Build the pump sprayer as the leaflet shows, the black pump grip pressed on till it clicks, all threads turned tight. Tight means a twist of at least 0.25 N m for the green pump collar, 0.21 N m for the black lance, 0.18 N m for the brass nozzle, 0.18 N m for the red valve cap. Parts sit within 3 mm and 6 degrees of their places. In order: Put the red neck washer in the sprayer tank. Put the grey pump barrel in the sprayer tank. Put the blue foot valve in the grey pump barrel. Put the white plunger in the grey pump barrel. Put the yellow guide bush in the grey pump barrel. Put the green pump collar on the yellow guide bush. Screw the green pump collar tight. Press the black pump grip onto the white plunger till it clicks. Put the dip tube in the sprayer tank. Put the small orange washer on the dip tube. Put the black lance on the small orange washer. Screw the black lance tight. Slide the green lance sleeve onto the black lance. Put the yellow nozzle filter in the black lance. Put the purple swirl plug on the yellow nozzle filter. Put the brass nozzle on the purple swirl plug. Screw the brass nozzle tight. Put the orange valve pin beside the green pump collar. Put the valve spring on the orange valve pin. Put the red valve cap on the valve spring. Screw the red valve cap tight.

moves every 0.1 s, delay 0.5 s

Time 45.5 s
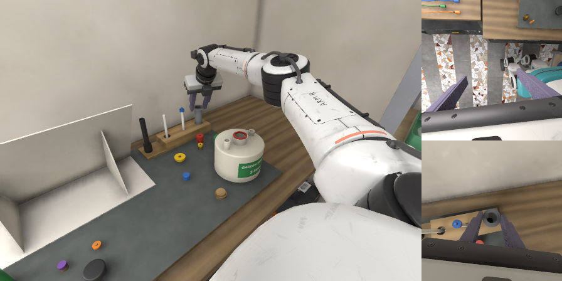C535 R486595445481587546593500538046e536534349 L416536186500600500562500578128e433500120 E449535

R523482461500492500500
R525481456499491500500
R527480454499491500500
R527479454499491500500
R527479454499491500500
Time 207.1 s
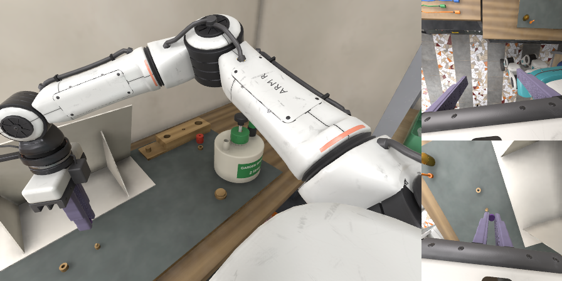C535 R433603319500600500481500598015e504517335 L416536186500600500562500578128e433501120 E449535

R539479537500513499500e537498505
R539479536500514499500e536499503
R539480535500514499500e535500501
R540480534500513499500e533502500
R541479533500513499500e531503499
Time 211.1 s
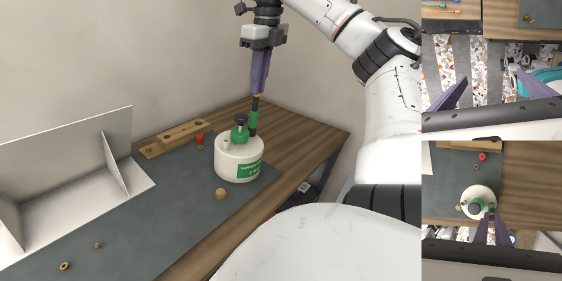C535 R534558394499600501580500560015e575522340 L415537186500600500562500578128e433501121 E449535

R500501500500500500510
R500501500500500500509
hold
hold
R500498500
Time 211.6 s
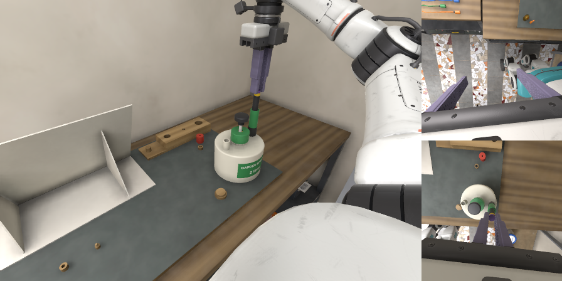C535 R534558394500600500580500560015e575522339 L416536186500600500562500578128e433500120 E449535

R500489500
R497481498500499500500e494482498
R482485488500494500500
R467495477500489500500
R459506470500485500500
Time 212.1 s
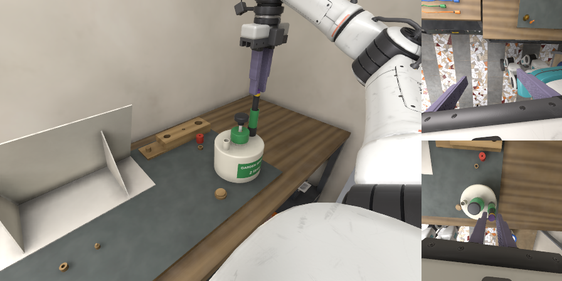C535 R534558393500600500580500560024e575522339 L416536186500600500562500578128e433500120 E449535

R457512468500484500519
R457516466499484500500e493496502
R456518465499484500500e490494502
R457518465500484501500e489493502
R458519465499484501500
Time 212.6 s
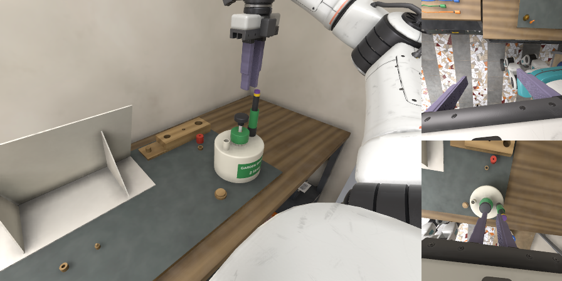C535 R524553387500600500573500569024e573517338 L416536186500600500562500578128e433501120 E449535

R458519464499484501500
R458519463500484501500
R459518463500484501500
R460518462499484501500e472489502
R460519462499484501500e469488501
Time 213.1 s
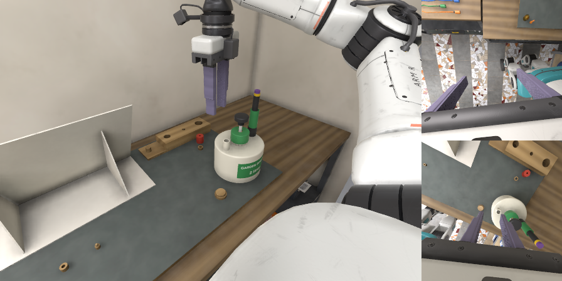C535 R501562368501600501549499587043e568515340 L416536186500600500562500578128e433501120 E449535

R461519461499484501500e466490500
R461519461500484501500
R462519460500484501500
R462518459499484501500
R463518459499484501500e458496494
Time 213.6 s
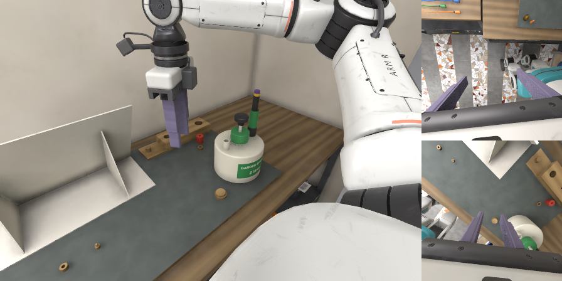C535 R480572348501600501521499598043e556510341 L416536186500600500562500578128e433501120 E449535

R464519459500484501500e457497491
R465519458500484501500e456500489
R465518458499484501500e456504487
R466518458499484501500e456506484
R467518457500484501500e456508482
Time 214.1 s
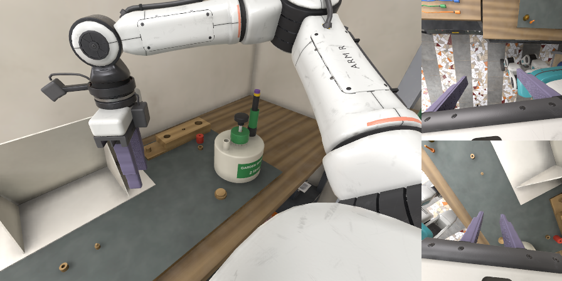C535 R457583325500600500488500599043e530506340 L416536186500600500562500578128e433500120 E449535

R468518456500484501500e457509479
R469518456500484501500e458511476
R469519456500485500500e460514473
R469518455499485501500e462514470
R470518455499484501500
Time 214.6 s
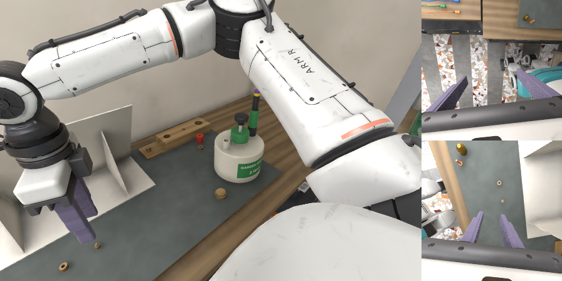C535 R441592304500600500461500592043e510507334 L416536186500600500562500578128e433500120 E449535

R472517456500485501500
R475516459500486501500
R480513468500489501500
R486509477500492501500e487508479
R493504488
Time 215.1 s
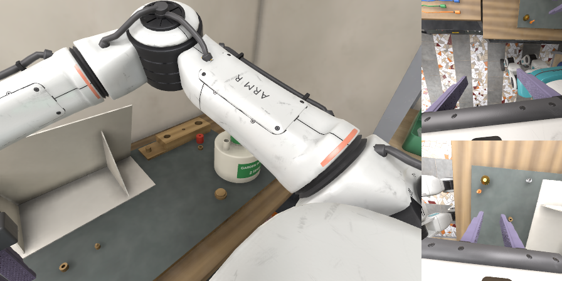C535 R423602280500600500436500577043e487514319 L416536186500600500562500578128e433500120 E449535

hold
R499500501
hold
R500501500
R500507501
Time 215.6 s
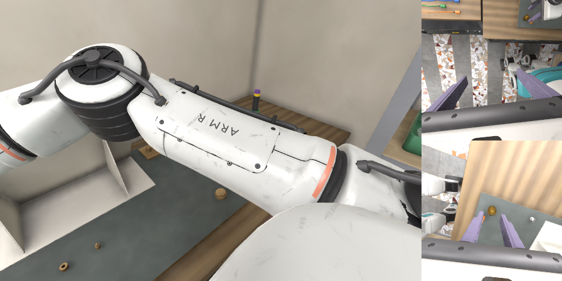C535 R413609262500600500421500562043e473522303 L416536186500600500562500578128e433500120 E449535

R500514502
R500517501
R500517500
R500517500
R500516500
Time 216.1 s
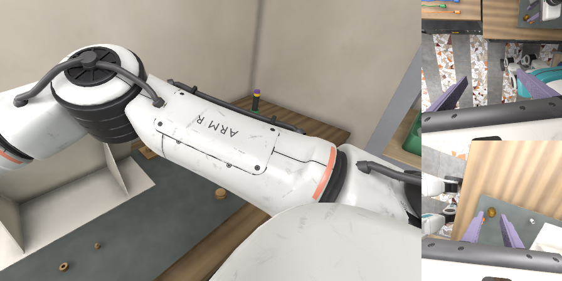C535 R412609262499600500421499562043e473523303 L416536186500600500562500578128e433501120 E449535

R500512500
R500509500
hold
R500501500500500500460
R500500500500500500460
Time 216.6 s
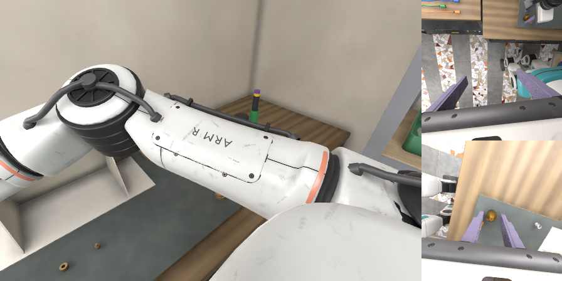C535 R412618262500600500421500562043e472528303 L416536186500600500562500578128e433501120 E449535

R500500500500500500460
hold
R500500500500500500474
hold
R500498500
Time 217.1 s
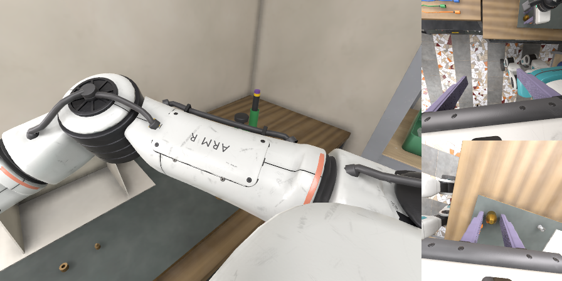C535 R412622262500600500421500562043e471530303 L416536186500600500562500578128e433501120 E449535

R500490500e501491499
R500481501e502487500
R504472508500501500500e507483508
R510467517500502500500e513479517
R518469531500504499500e522478528
R524475541499506499500e528480535
